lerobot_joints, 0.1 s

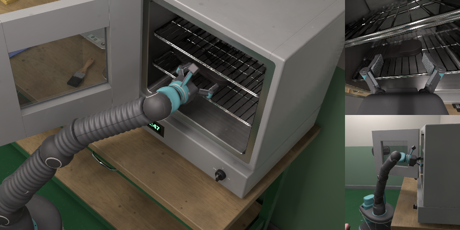R joints 14 27 30 62 71 -36, 729 35 1157, 70 69 -20, 66 -72 -22, 94. Torso joints 146. Camera 405 -1101 2202, 14 68 -72, 99 -14 6
{"j1.pos": 13.9, "j2.pos": 26.6, "j3.pos": 30.5, "j4.pos": 62.3, "j5.pos": 71.3, "j6.pos": -36.3, "grip.pos": 98, "t1.pos": 146.3}

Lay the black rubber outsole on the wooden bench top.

{"j1.pos": 13.0, "j2.pos": 27.2, "j3.pos": 30.1, "j4.pos": 60.2, "j5.pos": 68.8, "j6.pos": -41.9, "grip.pos": 98, "t1.pos": 146.3}
